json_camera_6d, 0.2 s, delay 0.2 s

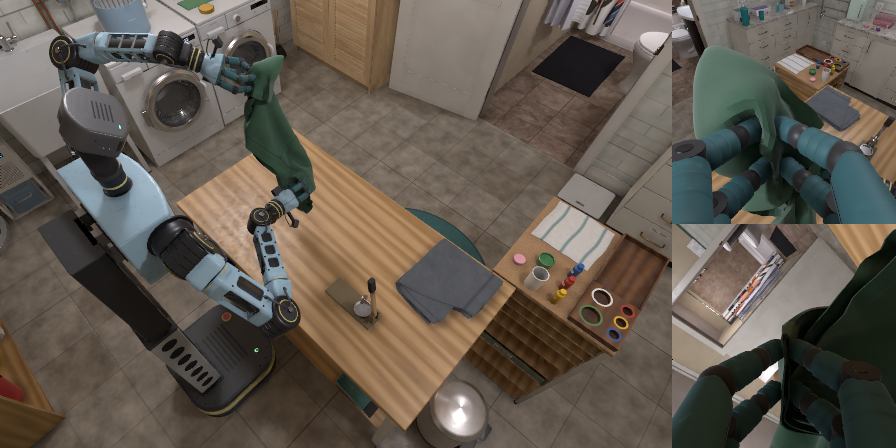R -105 -127 1323, 56 -55 61, -67 12 73, 0, tips 19 -5 132, 19 10 132, -19 8 132, -19 -8 132. L -243 -401 1123, 88 26 39, 1 82 -57, 1, tips 19 -2 129, 19 -19 129, -19 -14 132, -19 3 131. Base. Camera 1334, 1 -57 -82
{"right": {"position": [-0.105, -0.127, 1.323], "rotation": [0.476, 0.825, 0.304, -0.675, 0.120, 0.728], "gripper": 0.000, "thumb": [0.019, -0.005, 0.132], "index": [0.019, 0.010, 0.132], "middle": [-0.019, 0.008, 0.132], "ring": [-0.019, -0.008, 0.132]}, "left": {"position": [-0.243, -0.401, 1.123], "rotation": [0.470, -0.505, -0.724, 0.008, 0.822, -0.569], "gripper": 0.001, "thumb": [0.019, -0.002, 0.129], "index": [0.019, -0.019, 0.129], "middle": [-0.019, -0.014, 0.132], "ring": [-0.019, 0.003, 0.131]}, "base": [0.000, 0.000, 0.000]}

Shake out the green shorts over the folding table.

{"right": {"position": [-0.081, -0.163, 1.265], "rotation": [0.584, 0.809, 0.066, -0.615, 0.389, 0.686], "gripper": 0.000, "thumb": [0.019, 0.022, 0.115], "index": [0.019, -0.030, 0.104], "middle": [-0.019, -0.028, 0.104], "ring": [-0.019, 0.028, 0.104]}, "left": {"position": [-0.267, -0.403, 1.162], "rotation": [0.504, -0.495, -0.708, 0.008, 0.822, -0.569], "gripper": 0.000, "thumb": [0.019, -0.022, 0.115], "index": [0.019, 0.012, 0.113], "middle": [-0.019, 0.025, 0.106], "ring": [-0.019, -0.030, 0.104]}, "base": [0.000, 0.000, 0.000]}
